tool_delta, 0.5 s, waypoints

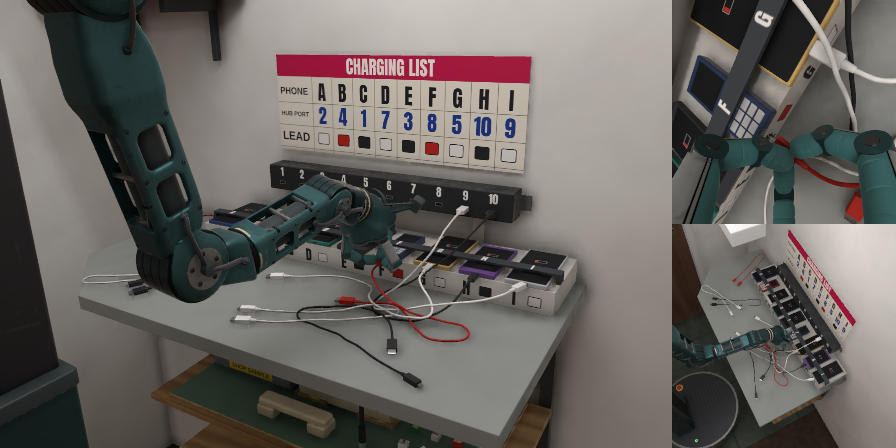R 73 438 1053, 28 87 41, -47 50 -72, 4, tips 0 0 130, 13 8 136, -13 8 136. Base. Camera 491, -1 33 95, 100 3 0

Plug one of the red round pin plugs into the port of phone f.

R499496502500499499496t500500500i487492490m514492490
